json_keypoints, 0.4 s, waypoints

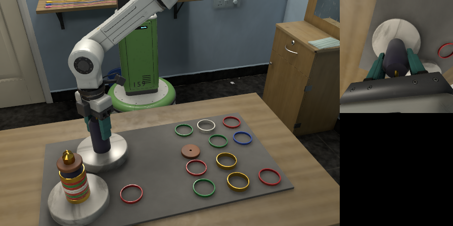R 748 -214 103, 0 0 -100, 77 64 0, 50. Base. Camera 1478 -162 669, -79 17 -58, 21 98 -1
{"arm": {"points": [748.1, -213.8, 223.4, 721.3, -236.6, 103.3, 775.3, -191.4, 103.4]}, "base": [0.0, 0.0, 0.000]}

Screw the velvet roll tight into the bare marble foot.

{"arm": {"points": [747.5, -213.7, 223.1, 712.1, -242.8, 102.8, 783.7, -182.9, 103.5]}, "base": [0.1, 0.0, 0.000]}
